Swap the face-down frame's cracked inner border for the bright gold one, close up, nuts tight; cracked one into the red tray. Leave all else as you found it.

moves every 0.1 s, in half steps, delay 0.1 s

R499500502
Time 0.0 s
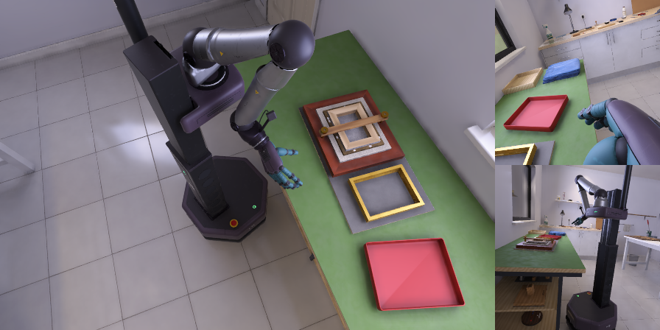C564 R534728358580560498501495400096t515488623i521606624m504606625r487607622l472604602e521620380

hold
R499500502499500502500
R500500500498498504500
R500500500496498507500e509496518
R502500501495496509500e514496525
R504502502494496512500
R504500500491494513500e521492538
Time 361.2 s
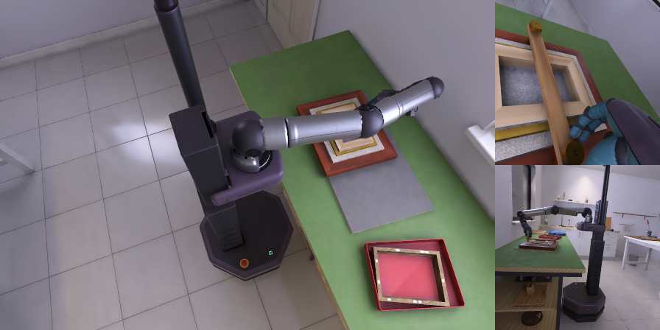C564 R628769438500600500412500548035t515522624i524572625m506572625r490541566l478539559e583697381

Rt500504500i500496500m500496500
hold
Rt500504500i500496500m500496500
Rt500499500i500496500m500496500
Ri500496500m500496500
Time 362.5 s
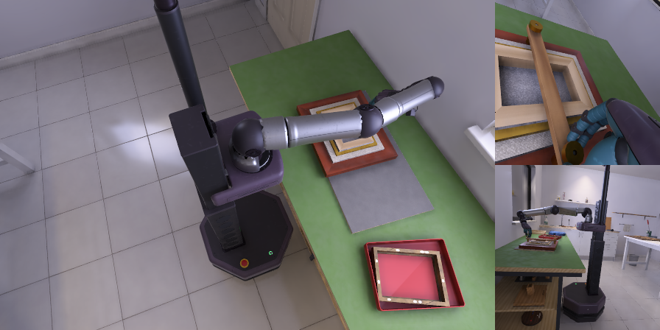C564 R628769438500600500412500548023t515525624i524562625m507563625r490541564l479539558e583697381

R498500499500564500500t501513497i499492497m499492497r500500497
R497500496500602500500i499492498r500500497l501500498
R497498496500624500500t501514497l500500498
R497498496500630500500t501516496i498491497m500492497r500500497l500500498
R497498496501632498500t502517496m500491497l500500498
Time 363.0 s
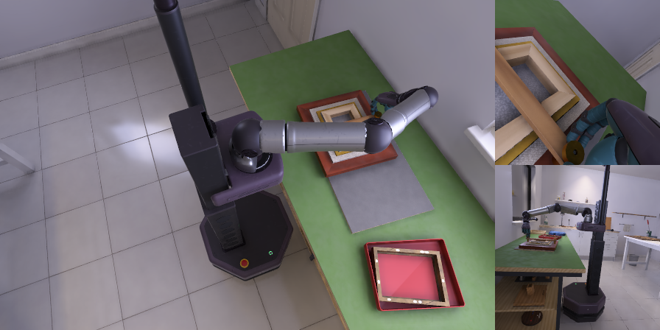C564 R628769438500600499461501592022t514525624i524561625m506563625r490540560l479540554e582686358

R497500496503628499500t503518495i498491497r500501497l500501498
R496500496503618499500m500490496l500501498
R496500496502604501500l500501498
R496500496500588500500i498490497r499501499
R496500496500576500500
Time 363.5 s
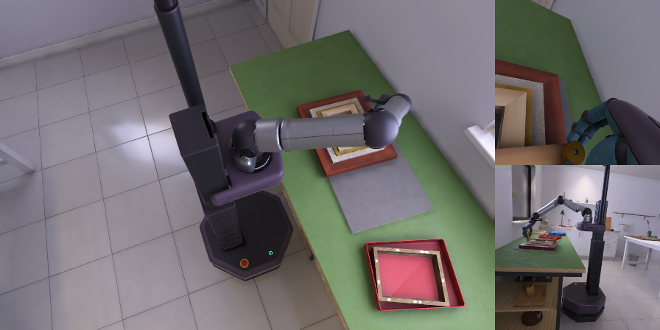C564 R628769439499600500543500590021t513526624i524562625m506564625r490541557l478541552e576662359

R496502496498568499500
R496502496498564499500t505517496r500501499l500501499
R494500495498560499500
R494500495498558499500
R494502495497556501500
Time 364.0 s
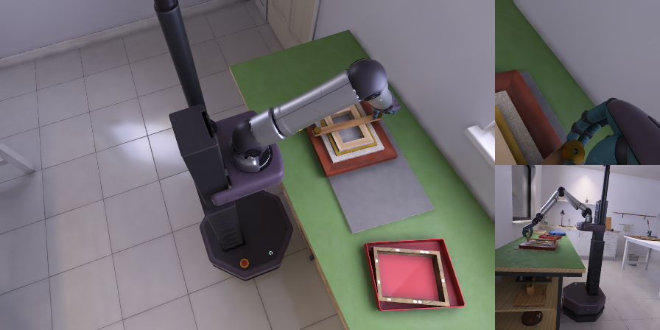C564 R628769438500600501579499561021t515527624i524563626m507564625r490543556l478542551e566647385

R495502497497556501500
R495502497497556501500
R493502496497554501500
R493502496497554501500
R493502496497554501500t502515496i498487496m499488496
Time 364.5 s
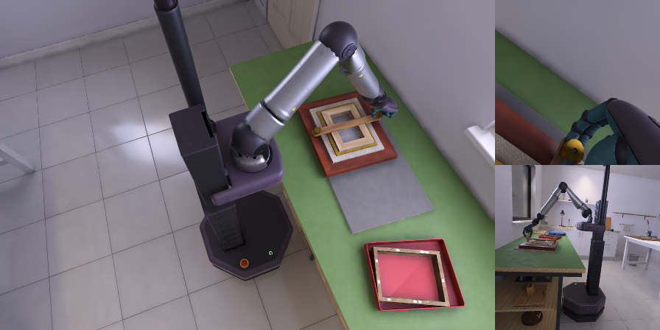C564 R629769438500600501597500524021t516528624i524564626m507564625r490543556l478542551e551646414

R495502497497554501500
R494502499497554501500
R494502499497556501500
R494500499497560501500
R494500499497568501500
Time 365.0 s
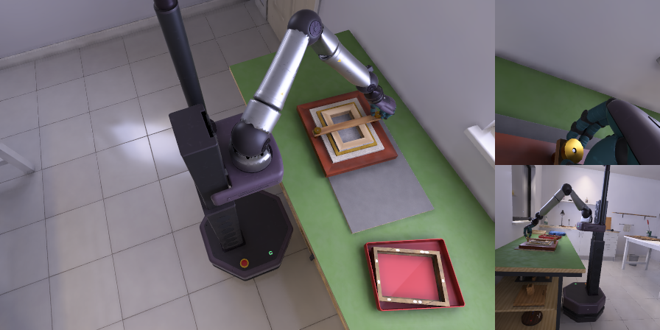C564 R629769438500600501598500483021t518527624i525563626m506563625r490543556l478542551e533660439

R493500501498582499500t499516496
R493500501498598499500
R495500502497614501500
R495500502499624502500
R493502501499630502500
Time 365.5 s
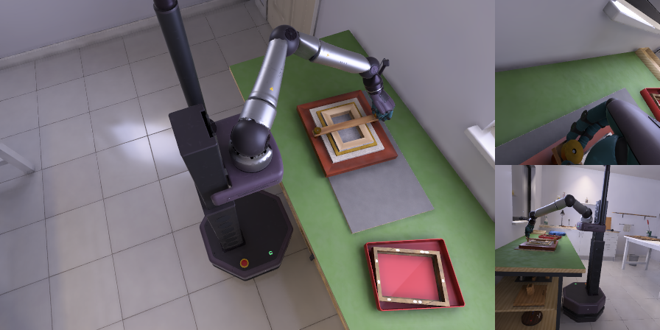C564 R629769438500600501561501421021t516526625i525562626m506563626r490543556l478542551e526686450

R493502501499630502500
R495500502499628502500
R495500502499622502500
R495500502499598502500
R496500500501558503500
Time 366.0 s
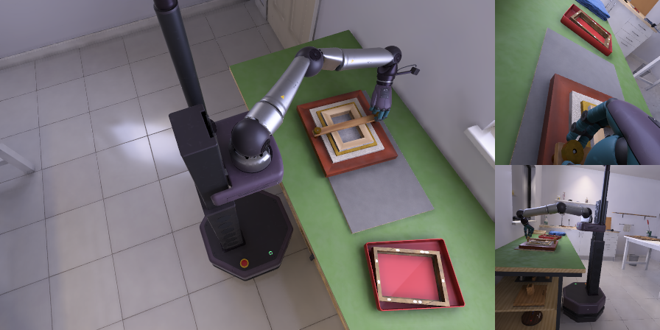C564 R628769438501600499474500403021t516526625i525562626m506562626r490543556l478542551e551697437

hold
hold
hold
Rt500518495m500491496
R499498497500500500500
hold
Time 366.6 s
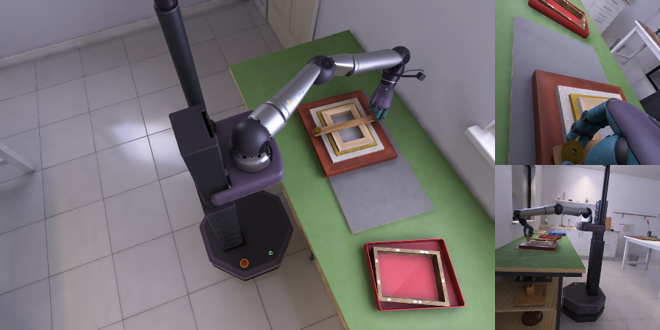C564 R628769438500600499464500407021t516526625i525562626m506562625r490543556l478542551e555698434

hold
hold
R496500500502494501500t500516496i498491497m500492497
R496500503502482501500t500507499i499496499m500497499
R496500503502448501500t500499500i500501500m500501500
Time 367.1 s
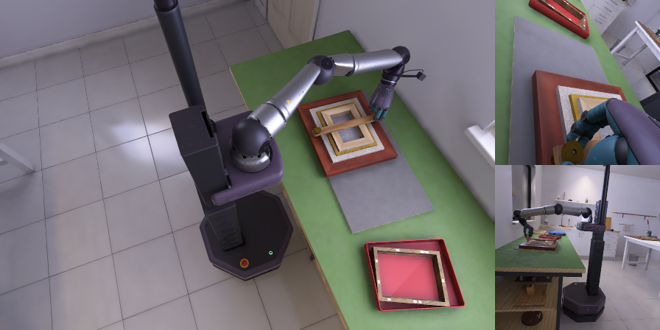C564 R628769438500600499467499406022t516525625i524562626m506562626r490543556l478542551e554698435

R496500503502412501500t500497500i500503500m500503500
R496500503503384499500t499495500i500504500m500504500
R498498499501368498500t499493499i499509499m500509499r500500503l500498503e368450570
R499498497499362497500t499498500m500510500r500499504l500499503
R499496497499362497500t500501500i499506499r500498507l501498506
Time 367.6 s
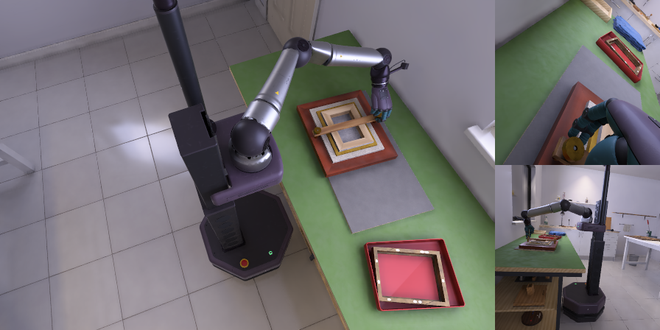C564 R628769438499600502544502410038t515519624i524572625m506572625r490542558l478541553e531688449

R497494496497368496500i500501500m500501500l501499503
R496496496499376497500t500502500i500498500m500498500r500500504l500500502
R496498496499394497500r500500502l500500502
R497498496499410497500r500500502
R497498496500424496500
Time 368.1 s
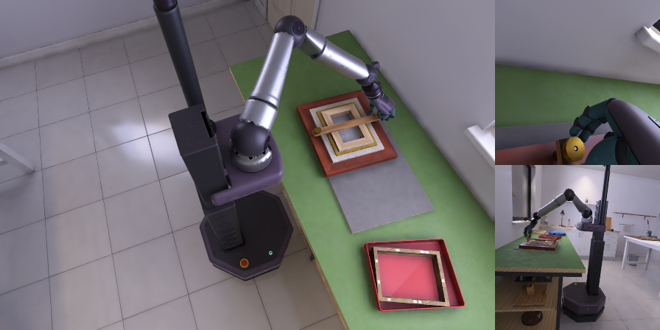C564 R628769438498600500597502475035t516522625i524572625m506572625r490541564l478540557e531664442

R496498498501432498500t499500500r500500502l500500501
R496498498501438498500l500500501
R498498499501440498500
R499498497501442498500t497499500
R499498497503442499500l501499501
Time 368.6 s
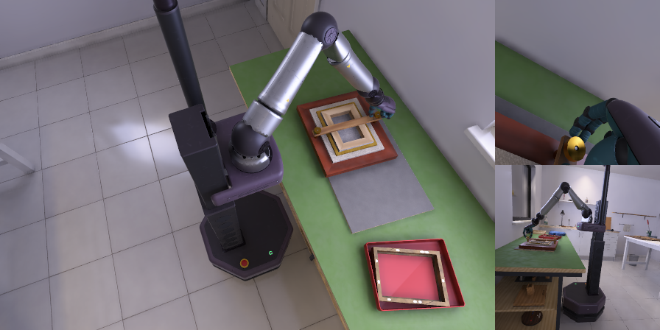C564 R628769438499600499598501521034t517523624i524572625m506572625r490541566l478540559e549648418

R499498497503442499500t497498500
R499498497503442499500t497498500
R499498497503442499500t497498500
R499498497503442499500
R499498497503440499500
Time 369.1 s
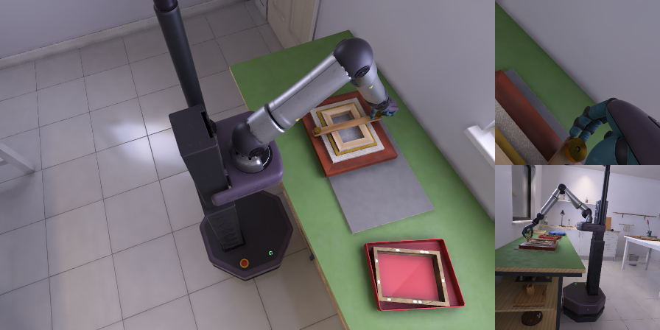C564 R627769438499600499580501559035t515522624i524572625m506572625r490541566l479539560e565647388

R502498496503440499500t498498500
R502498496503438499500
R502496496503434499500
R502496496503428499500t500500501
R501496498503418499500t502501500
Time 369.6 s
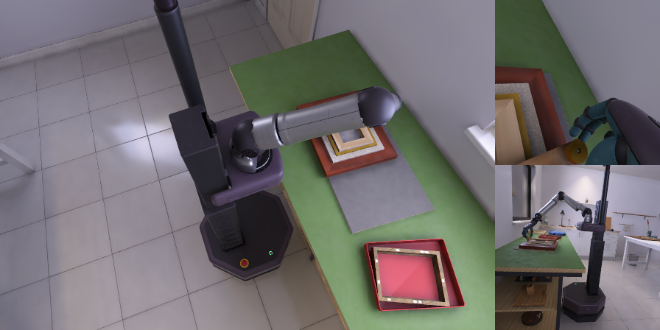C564 R628769438500600499544501590037t513520624i524572625m506572625r490541566l479539560e575661360

R502496496503402499500
R502496496502386501500
R500498496502374501500
R499498497504374502500
R496500498504408502500
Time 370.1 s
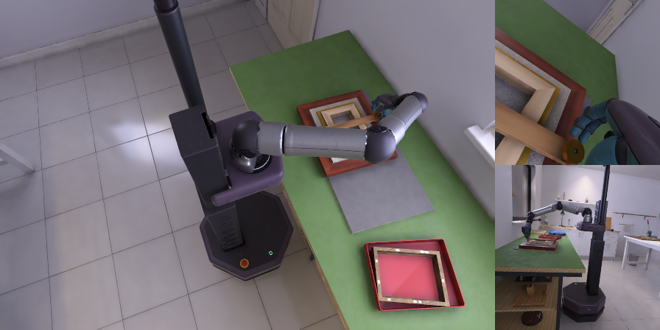C564 R628769438501600500464501593035t515521624i524572625m506572625r490541566l479539560e582687356

hold
R494498499
hold
hold
hold
hold
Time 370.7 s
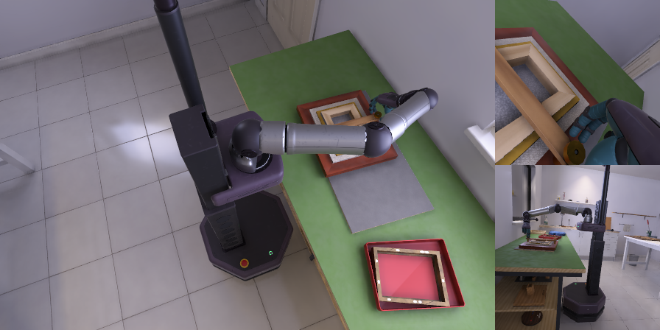C564 R628769438500600501445499584035t515521624i524572625m506572625r490541566l479539560e583691361

R499498502
hold
hold
R500500500
hold
hold
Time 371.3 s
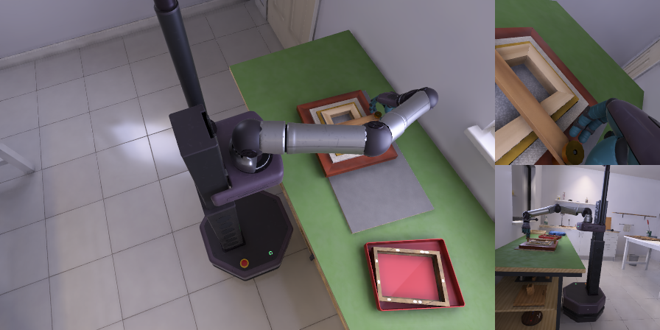C564 R628769438500600501445499584035t515521624i524572625m506572625r490541566l479539560e583691362

hold
Rt500504500i500496500m500495500
hold
Rt500504500i500496500m500495500
Rt500499500i500496500m500495500
Ri500496500m500495500
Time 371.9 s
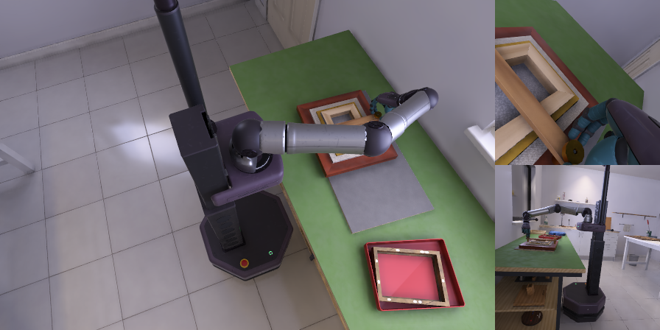C564 R628769438500600501445499584027t515524624i524567625m506566625r490541566l479539560e583691362

Ri500496500m500495500
Ri500496500m500500499
Ri500496500
Rt500502500i499500500m500498499
Rt501512498i499496499m500493499r500500498l500500499
Rt501517496i499493497m500490497r500500497l500500497
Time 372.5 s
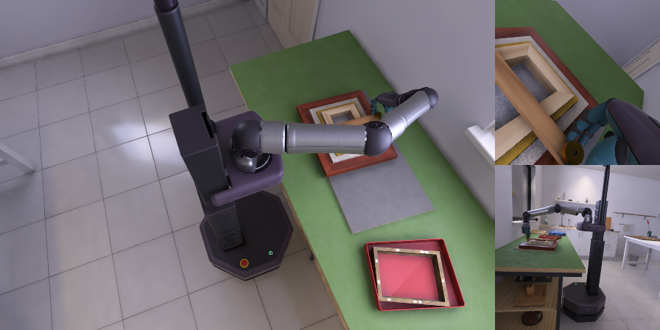C564 R628769438500600501445499584024t515524624i523563625m506564625r490541566l479539559e583691362

Rt501514497i499493498m500492497l501500497
R498498499498506499500t501516496i499492497m500491496r500500497
R498498499498542499500t501518495i498491497m499489496r500500497l501501497
R499498497498584499500
R499498497500614500500t501519495m499490496r500500497l500500498
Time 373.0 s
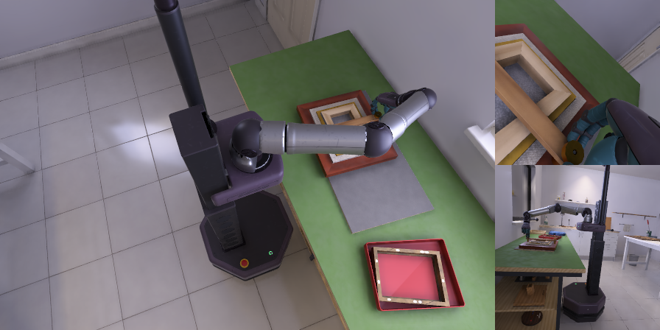C564 R628769439500600499464501593022t515525624i523562625m506562625r490541561l479540555e582687357

R497498496500622500500t502520494r500500497l500500498
R497498496502614501500t502523493i499490497m500488495l500500498
R497500496503600499500t503525492i499489496m500487494r500501497l500501498
R496500498501586498500t504526491i498488496m500486493
R496500498500574500500l500501499
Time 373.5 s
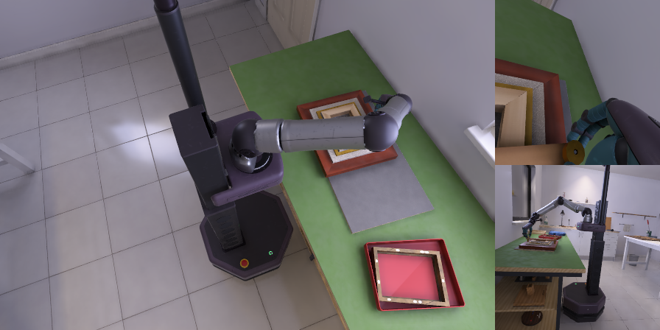C564 R628769438500600500542500591021t513526624i524562625m506563625r490541557l479540552e576664357

R496500498500566500500r499501499l500501499
R496500498498560499500
R496500498498558499500
R496500498498556499500t505525492m500485494r500501499l500501500
R495500497498556499500
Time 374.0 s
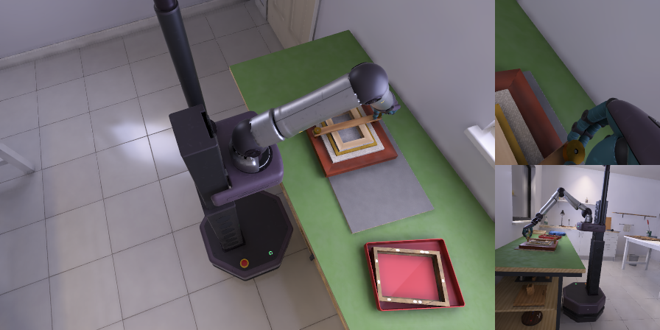C564 R629769438500600501578500563021t513527624i524562625m506563625r490542556l478541551e567648383

R495500497498554499500
R495500497497554501500
R495500497497554501500t505524492m499484493
R495500497497554501500
R495500497498554499500
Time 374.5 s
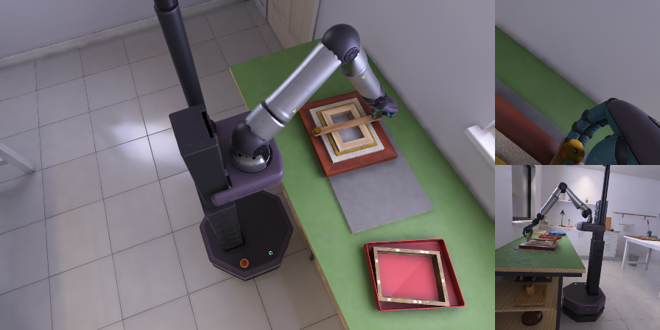C564 R629769438500600500596500528021t515527624i524563625m507564625r490543556l478542551e553646412

R494500499498554499500
R496500500498556499500
R496500500499558502500
R496500500499560502500
R496500500499566502500
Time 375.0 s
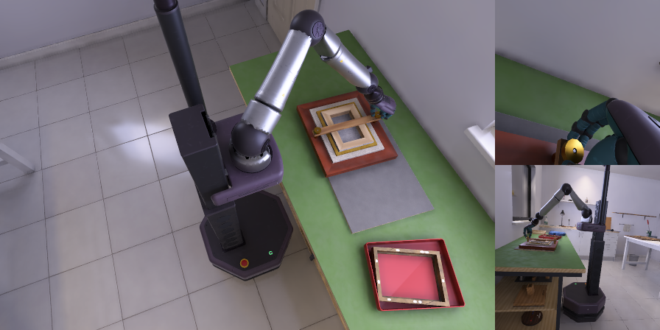C564 R629769438500600501599500486021t516527624i524563625m507563625r490543556l478542551e535658436

R495498502498576499500
R495498502498594499500
R496498503498610499500
R496500503497620501500
R496500503499626502500
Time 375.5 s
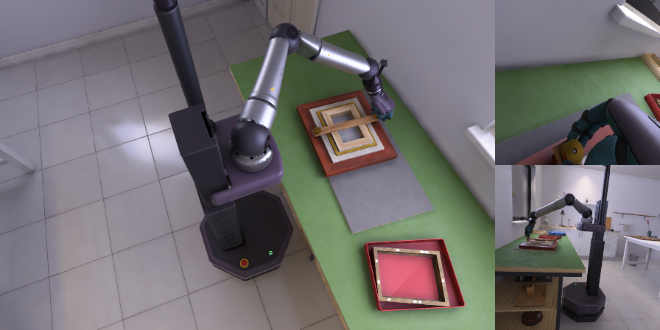C564 R629769438500600501566500425021t516527624i524563625m507563625r490543556l478542551e526683450

R496500503499628502500
R496500503499628502500
R496498503499622502500
R496498503501610503500
R496498500501574503500
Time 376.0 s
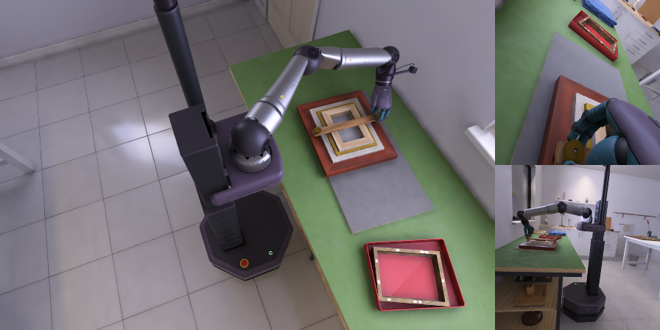C564 R629769438501600499480500402021t513527624i524563625m507564625r490543556l478542551e549696438

Rm499483492
hold
R495498502504504502500t509524492
hold
hold
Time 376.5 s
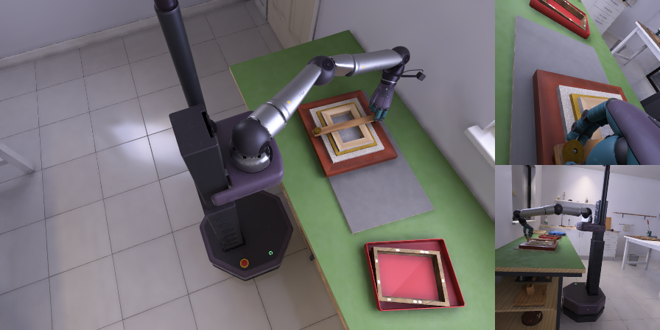C564 R628769438500600499464499407021t513527624i524563625m508564625r490543556l478542551e555698434

R499498497500500500500
hold
Rt509524492
hold
hold
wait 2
